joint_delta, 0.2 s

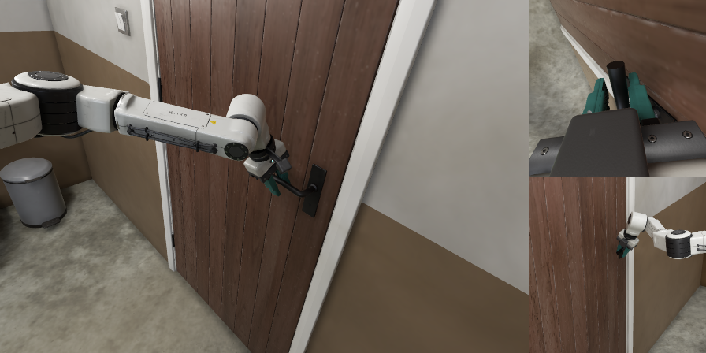R joints 52 84 96 88 113 59 36, 295 -700 1006, -18 -46 -87, 0 -88 47, 29. Torso joints 464. Camera -68 -193 1442, 53 -64 -56, -72 -69 11

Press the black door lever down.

R499500500501501501497471
